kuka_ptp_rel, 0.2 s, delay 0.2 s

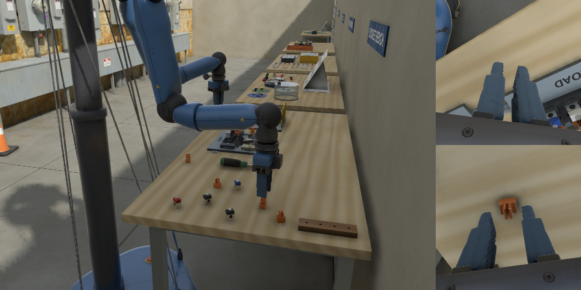R joints 50 5 95 0 -100 -7, 331 -512 60, 0 0 -100, 68 73 0, 32. L joints 16 13 91 0 -104 -91, 501 339 97, 0 1 -100, 97 26 0, 14. Torso joints 818. Base. Camera -138 -1402 564, 32 88 -34, 94 -34 0

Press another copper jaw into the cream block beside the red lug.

R: PTP_REL {A1 -0.05, A2 -0.11, A3 -1.34, A4 0.00, A5 1.47, A6 0.06}
